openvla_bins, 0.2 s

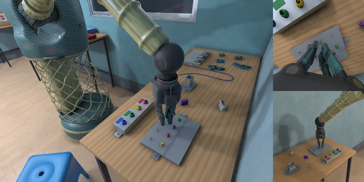R 105 96 560, 7 82 57, 99 -14 9, 15. Camera 465, -7 -82 -57

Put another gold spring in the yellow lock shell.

130 137 132 127 129 129 34
